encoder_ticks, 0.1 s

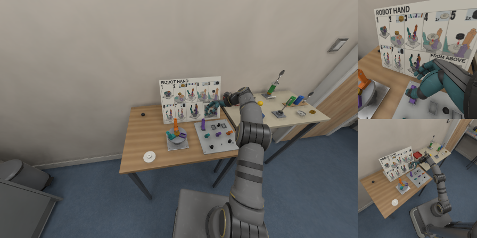R joints 5 50 -8 54 -128 -79 159, 593 75 137, -46 61 -65, 89 34 -30, 38, tips 13 14 104, 18 64 105, 3 64 106. Torso joints 470. Base. Head 9 46. Camera 20 171 636, 69 11 -72, 15 -99 0
2109,2621,1962,2659,597,1152,3862,38,13,14,104,18,64,105,3,64,106,470,0,0,2048,2149,2568

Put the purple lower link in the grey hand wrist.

2112,2682,1949,2649,604,1191,3849,38,13,14,104,18,64,105,3,64,106,470,0,0,2048,2149,2568
